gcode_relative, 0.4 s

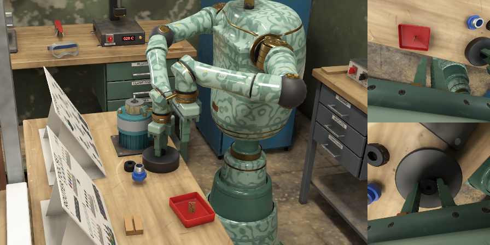R 396 135 56, 0 0 -100, -70 -71 0, 33. L 393 386 241, 0 0 -100, 3 -100 0, 10. Base. Camera 822 1706 979, -27 -85 -45, -96 29 4

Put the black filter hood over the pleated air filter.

T1 G91 G1 X0.0 Y0.3 Z16.4 A0.0 B0.0 C0.0 S23.4
T2 G91 G1 X0.0 Y0.0 Z0.0 A0.0 B0.0 C0.0 S9.8
